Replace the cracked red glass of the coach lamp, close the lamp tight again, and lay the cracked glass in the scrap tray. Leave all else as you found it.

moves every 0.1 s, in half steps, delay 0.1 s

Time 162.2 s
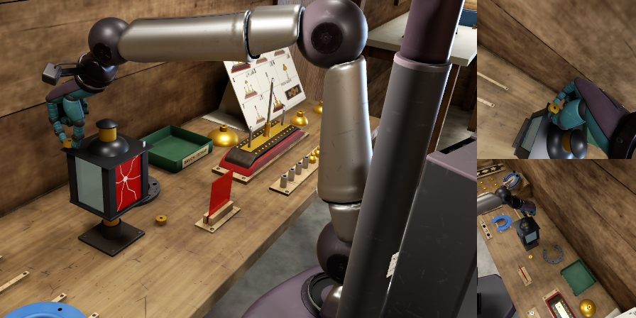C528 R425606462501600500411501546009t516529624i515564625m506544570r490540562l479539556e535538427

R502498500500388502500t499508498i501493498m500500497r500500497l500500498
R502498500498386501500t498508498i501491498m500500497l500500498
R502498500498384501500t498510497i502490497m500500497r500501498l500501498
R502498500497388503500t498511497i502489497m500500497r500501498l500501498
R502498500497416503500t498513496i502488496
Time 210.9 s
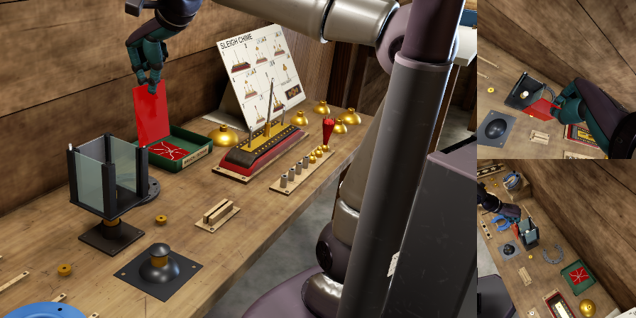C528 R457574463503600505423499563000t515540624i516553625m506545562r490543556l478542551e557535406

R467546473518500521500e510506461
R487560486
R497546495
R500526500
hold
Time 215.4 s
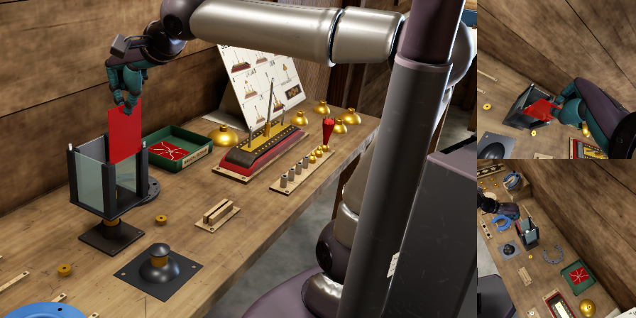C528 R453586460493599513422486561000t515540624i516553625m506545562r490543556l478542551e559536400

R502534500
R504554501
R504566501
R504572501
R502576500
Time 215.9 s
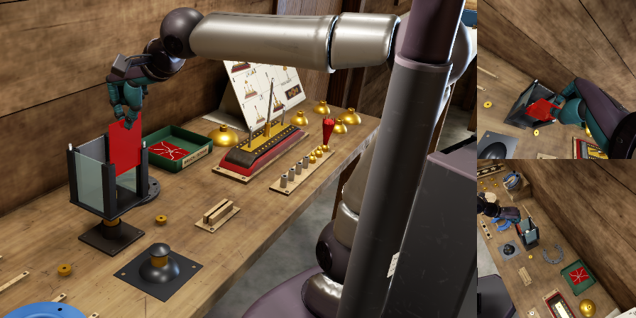C528 R453596460493599513422487561000t515540624i516553625m506545562r490543556l478542551e559535401

R502576500
R502574500
R502566500t503513496
R502552500
R502534500
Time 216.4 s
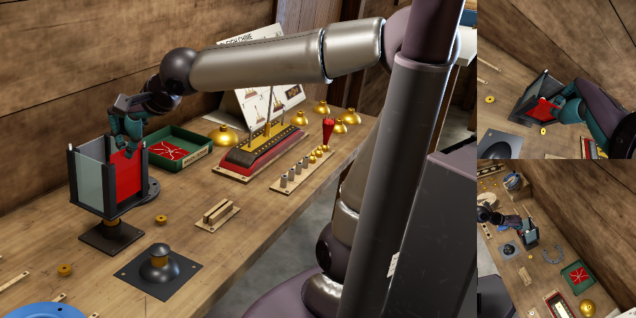C528 R453610460493599513422487561000t515540624i516553625m506545562r490543556l478542551e557535405

hold
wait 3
Rt501509497i501491497
Rt500503499i500497499
Rt500499500i500501500
Rt501497500i500503500
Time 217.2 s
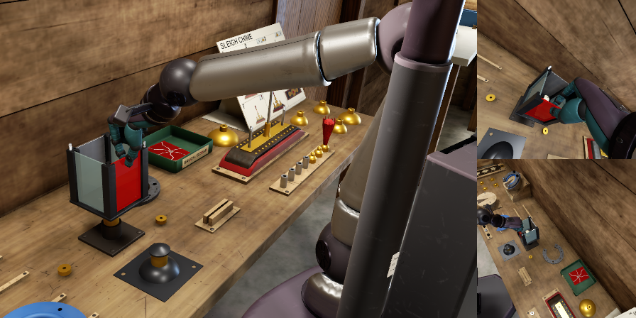C528 R452613460493599513422487561000t515539624i516554626m506545562r490543556l478542551e556535407

Rt500495500i499505500
Rt500493500i499507500m500499505r500498504l500498504
Ri499505500m500499504r500499504l500499503
Rt500497500m500499507r500498507l501498506
Rm500500503l500500503
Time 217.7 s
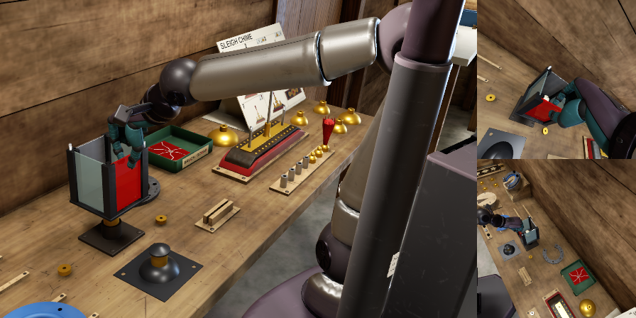C528 R452613460493599513422486561006t515532624i515561625m506544568r490541562l478540556e556535407

Rm500498505r500500504l500500503
Rm500499504r500500502l500500502
Rr500500502
hold
Rm500501502r500500501l501500501
Rr500500501
R502494500l501499501
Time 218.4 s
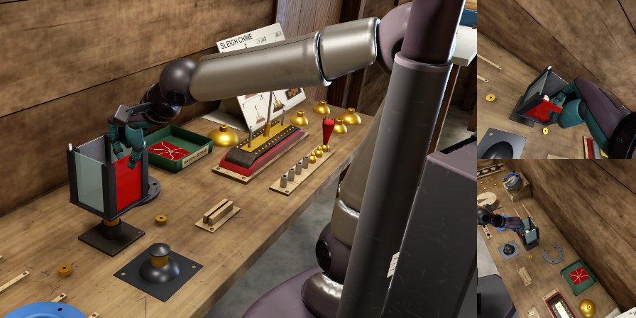C528 R452613460493599513422487561005t515532624i515561625m507543574r490540566l479540559e556535407

R502482500e499482496
R502464500e499464496
R504444501e501450496
R504434501e503446495
R502434499e503446495
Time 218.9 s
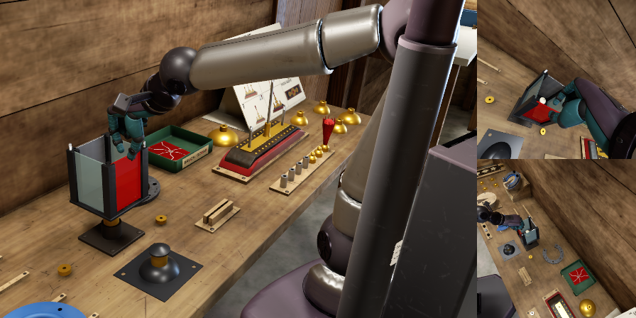C528 R453605460493599513422487561006t515532624i515561625m506544574r490540566l479539560e556528406

R502440500e501446496
R502448500e500446500
R504460501e498446508
Re498462508
hold
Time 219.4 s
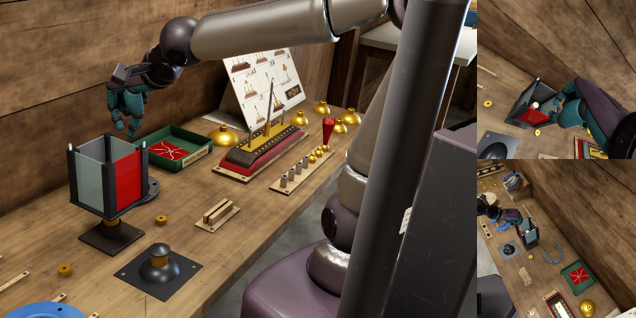C528 R453595460493599513422486561006t515532624i515561625m506544574r490540566l479539560e556518406

hold
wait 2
Rt500497501i500505501m500500502
Rt499486503i499518503m499503518
Rt499470502i501531502m497522541
Rt500463498i505535498m497549545
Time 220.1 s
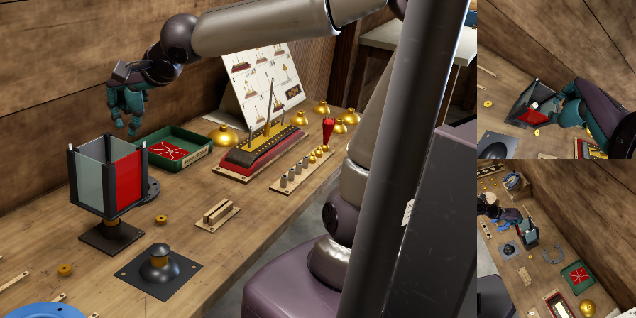C528 R453595460493599513422487561021t515523627i515574628m506544586r490540566l479539560e556517406

Rt501470496i506526496m500552530
Ri507514496m503541509
Rm503520500
Ri503503499
Rm500503500
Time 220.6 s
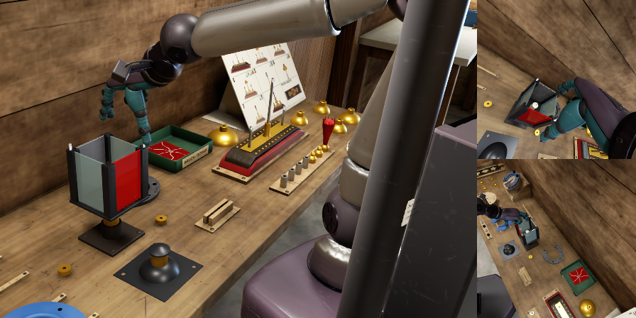C528 R453595460493599513422487561096t515488623i523602625m506605625r490540566l479539560e556517406

hold
hold
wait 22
R520508495493500504500t500512501i500494500m500493500
R538518487486500507500t500517501i500489500m500488500
R565530477478500513500t500515501i500489500m500488500
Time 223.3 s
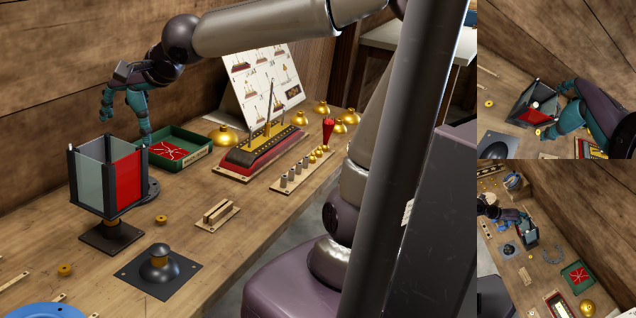C528 R455597459492599510422488561085t515498624i523596626m506600625r490540566l479539560e557517404

R583538471473500518500t500511500i500490500m500488500
R592544471468500521500i500495500m500489500
R592550471466500522500i500496500m500495500
R584564475462500521500t500501500i500501500m500499500
R577578482462498521500t500505500i500498500m500499500r500500499
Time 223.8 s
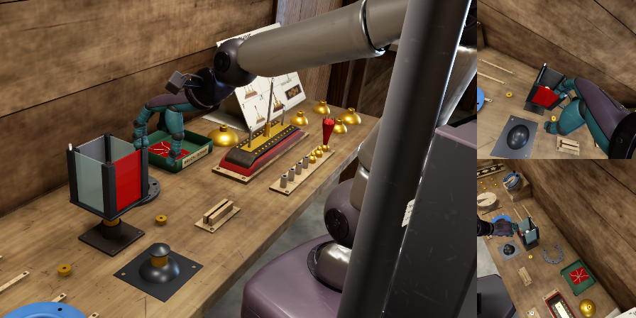C528 R473608452478596486423491563063t515509624i524588626m506587625r490540566l479539560e568519396

R558590492462498521500t499500500m500498500r501500500
R541596500465500518500t500503500i500498500r500500499
R527600509467500517500t500498500i500498500r500500501
R515610514469500519500m500499500
R508614518470500521500
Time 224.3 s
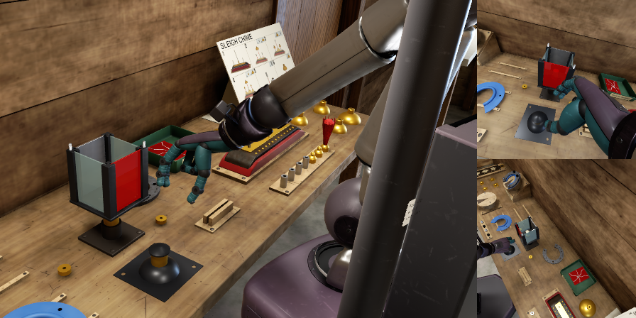C528 R479625450468587463423498563060t515510624i523585626m506585625r490540566l479539560e558517410

R498610516472502520500
R493594511477504517500
R490570498485502513500r500500499
R490546489
R494524490
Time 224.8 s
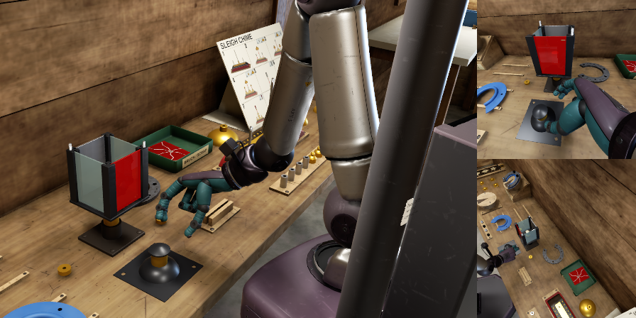C528 R477644451459577451423500564060t515509624i523584626m506585625r490540566l479539560e528523432

R498510493
hold
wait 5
R500498498
hold
hold
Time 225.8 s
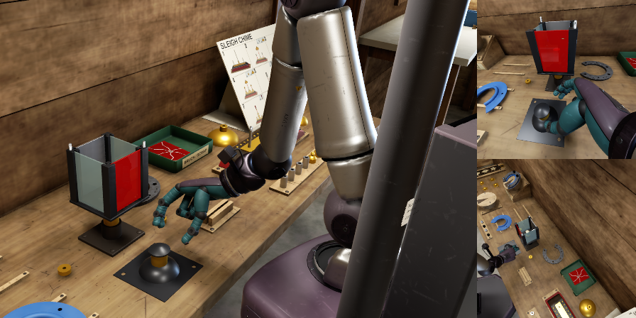C528 R477644450458577451423499564060t515509624i523584626m506585625r490540566l479539560e526524433

hold
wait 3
R496512491
R488526483
R482538473
R479544470
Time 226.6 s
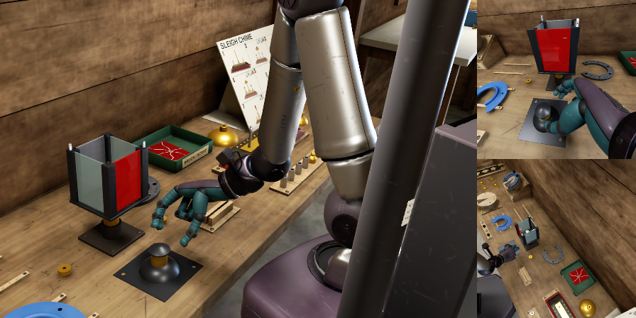C528 R475647448458577451423499564060t515509624i523584626m506585625r490540566l479539560e522526435

R481542470
R483536475
R490522483
hold
R499502496
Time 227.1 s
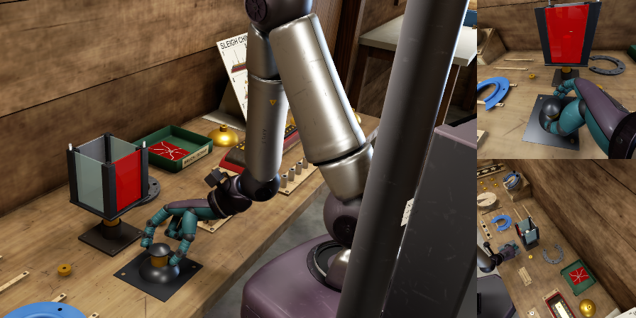C528 R471654444459577451423500564060t515509624i523584626m506585625r490540566l479539560e514531438

hold
hold
hold
Rt500505500i500495500m500495500
hold
Rt500505500i500495500m500495500
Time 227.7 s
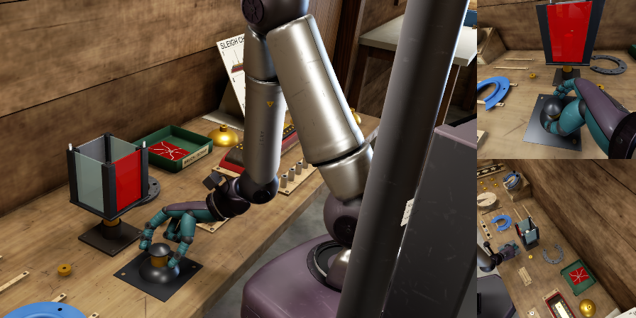C528 R471654443458577451423499564053t515513624i523581626m506581625r490540566l479539560e514531437

Rt500504500i500495500m500495500
Rt500504500i500495500m500495500
Rt500504500i500495500m500495500
Rt500504500i500495500m500495500
Rt500504500i500495500m500495500
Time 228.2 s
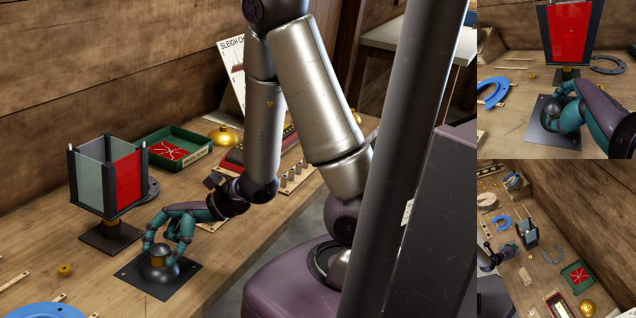C528 R471654443458577451423499564040t515518624i523573626m506573625r490540566l479539560e514531437

Rt500504500i500495500m500495500
Rt500504500i500494500m500495500
Rt500504500i500494500m500495500
Rt500499500i500494500m500495500
Ri500499500m500495500
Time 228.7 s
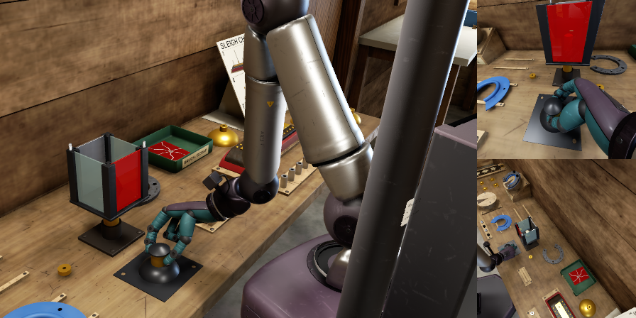C528 R471654443458577451423499564029t515522625i524566626m506566625r490540566l479539560e514531437

Rm500495500
Rt500502500i500498500m500499500
Rt500509499i500495499m500498499l500500499
Rt500514498i499492498m500496498r500500497l500500497
Rt501515497m500494497l501500497
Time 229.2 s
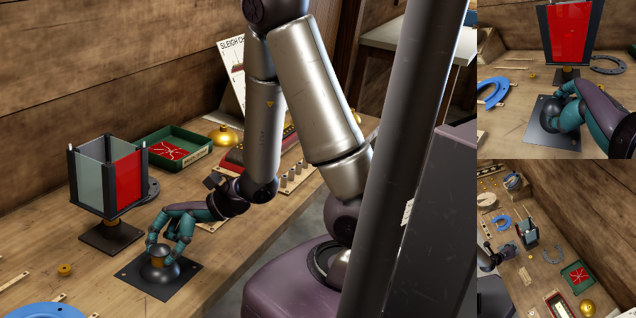C528 R471654443458577451423500564027t515522625i524564626m506563625r490540564l479539558e514531437

Rt501515497i499492498m500493497r500500497
Rt501515497r500500497l501501497
Rt501515497i499491498
Rt501516497r500500497l500500498
Rt501518496m500492497r500500497l500500498
Rt501520495i499490497l500500498
R502496500m499491497r500501498l500501498
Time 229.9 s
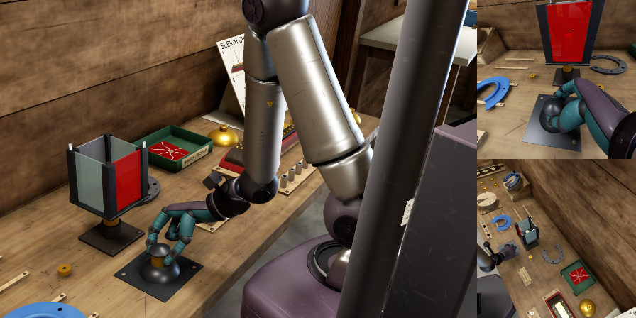C528 R471654443459577451423500564026t515522625i524563626m507563625r491540559l479540553e514531437

R502480500498500500500
R502456500499500498500t501519495r499501498l500501499
R502422500497500495500
R502394499496500493500
R502372500494500490500t503519495r500502499l500501499
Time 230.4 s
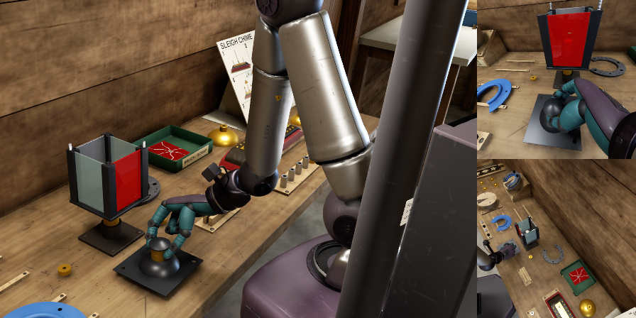C528 R471647443460577450423502564026t515522625i524563626m506563625r490541557l478541551e527523429

R502358500495500488500
R501352504495500486500
R501350504497502487500
R501350506495502486500
R499352506495502486500
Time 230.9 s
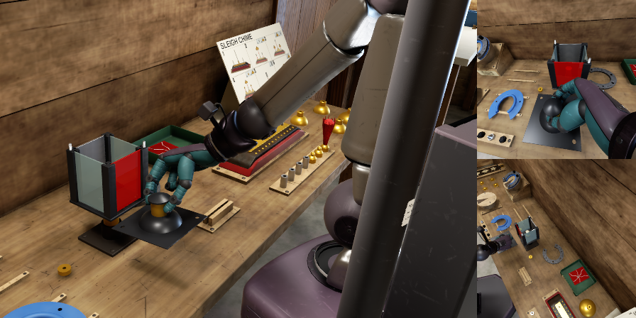C528 R471618443466578447423510563026t515522624i524563626m506563625r490543556l478542551e560517409

R488356514494502484500
R474364522492502482500
R446384542492502482500
R420410557492502482500
R398442572492502484500
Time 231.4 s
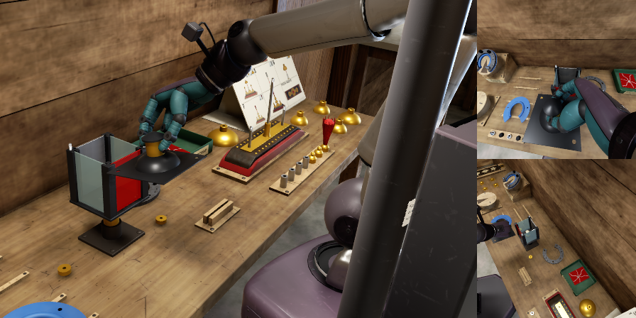C528 R464589448475579443426523563026t515522624i524563626m506563625r490543556l478542551e563517407

R388466577493500486500
R389480582494500490500
R402488581499500498500
R438496567507502512500
R475508550516502529500
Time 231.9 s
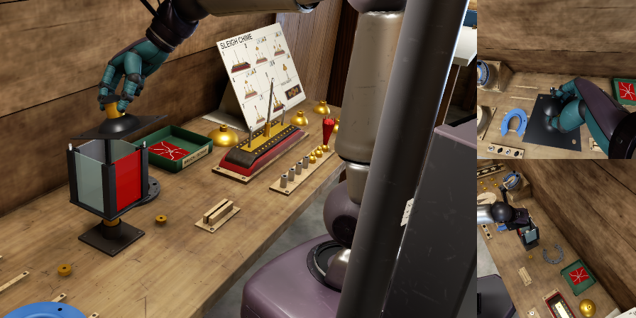C528 R444585462481578441428530562026t515522624i524563626m506563625r490543556l478542551e541518422

R502530527521500540500
R511548513524502543500
R511558505519502533500
R508554502513504522500
R506536501
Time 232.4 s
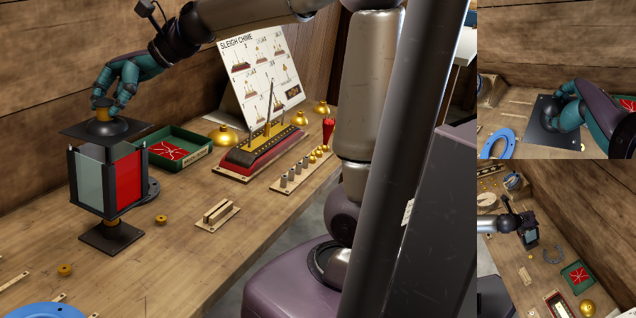C528 R442593468462578451424503565026t515522624i524563626m506563625r490543556l478542551e543518422

R504518499
R504506499501500502500
hold
hold
hold
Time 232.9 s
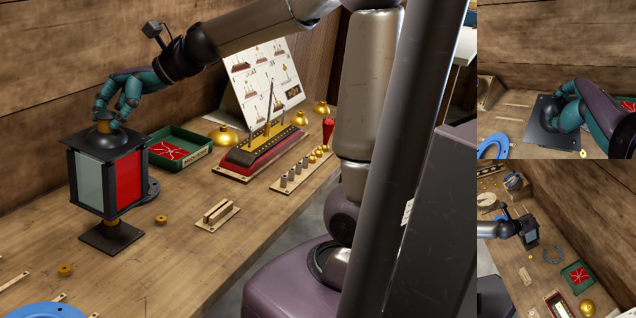C528 R442596468458578453424499565026t515522624i524563626m506563625r490543556l478542551e543518422

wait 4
R504498501
R504502501500500498500
R504506501
R504508499500502498500
R504510499
R502510499
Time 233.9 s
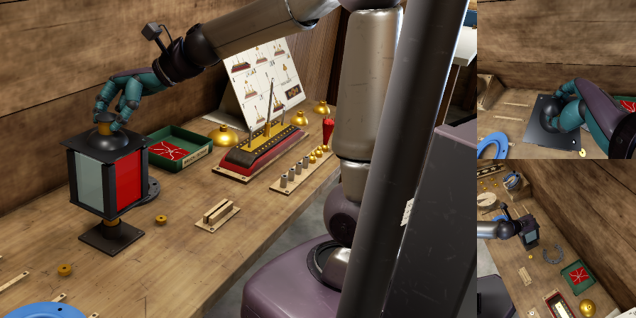C528 R442598468459578453425500566026t515522624i524563626m506563625r490543556l478542551e543518422

R502510499
R502510500
R504510501t504520495m500492497
R504508501
R504506499
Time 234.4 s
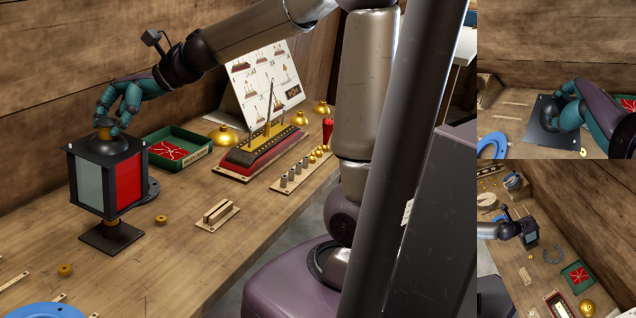C528 R442600468459578453425500566026t516522624i524563626m506562625r490543556l478542551e542518423

R502504499
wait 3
Rt501510498i499495498m500496498
Rt500499500i500499500m500499500
Rt500498500i500502500m500502500
Rt500496500i500504500m500504500
Rt500491500i500515500m500514500r500499502l500499501
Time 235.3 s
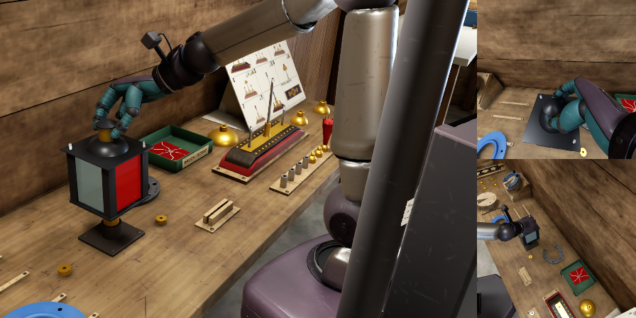C528 R442601468459578453425500566030t516519625i524564626m507564625r490543556l478542551e542518423

Rt499482500i500523500m500523500r500497503l501498505
Rt499489500i500518500m500518500r500498506l500499504
Rt499496500r500499504l501498504
Rr500500503l500499504
Rr500500502l501499504
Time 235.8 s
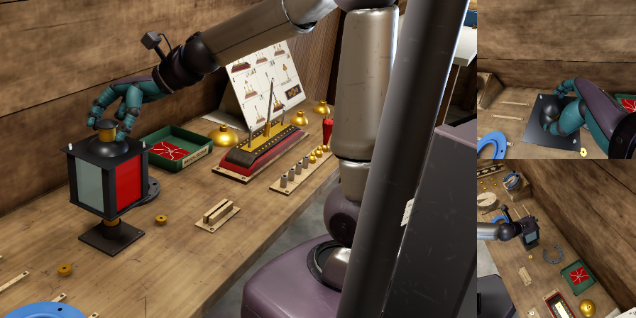C528 R442601468459578453425500566065t515506625i524587626m507586625r490540561l479539556e542518423

Rr500500502
Rr500500502
R504498501r500500502l500500501
Rr500500502
hold
R504496501
R504494501
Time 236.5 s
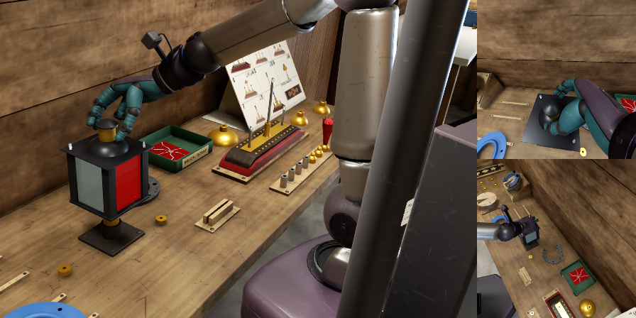C528 R442601468459578453425500566065t515507625i524587626m507586625r490540566l479539560e542518423

R506492501
R511486507
R516476512
R520464519
R525456525
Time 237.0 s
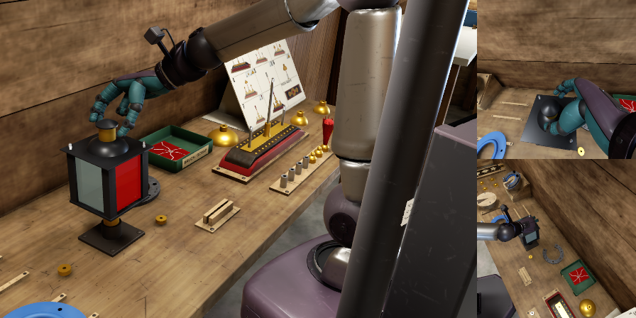C528 R444598470459578453425500566065t515507625i524587626m507586625r490540566l479539560e543518422

R525458525
R521464522
R517472514
hold
hold
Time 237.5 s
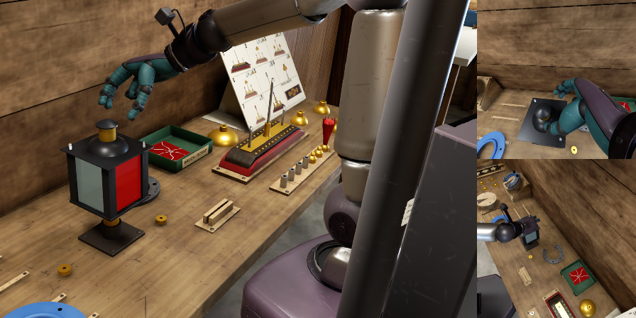C528 R447591474459578453425500566065t515507625i524587626m507586625r490540566l479539560e545518421

hold
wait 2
Rt500498500i499503500m499495499
Rt500493500i496509500m498478490
Rt500486499i493515499m498464472
Rt500484498i493515498m500466460
